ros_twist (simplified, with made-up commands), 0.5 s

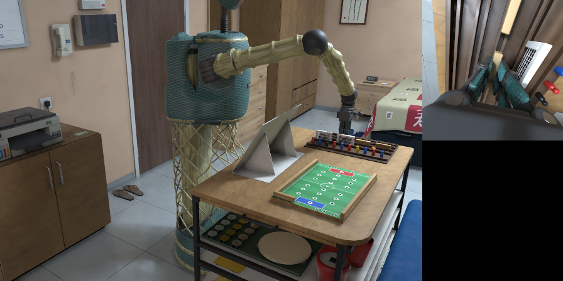R 727 129 51, 0 0 -100, -22 -98 0, 13. Base. Camera 827 -1996 749, -37 86 -34, 92 39 -1

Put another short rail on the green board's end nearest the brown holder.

twist: {linear: {x: -0.015, y: -0.128, z: 0.127}, angular: {x: 0.01, y: 0.00, z: -0.02}}
gripper: {position: 0.000}
cmd_vel: {linear: {x: 0.000, y: 0.000}, angular: {z: 0.000}}
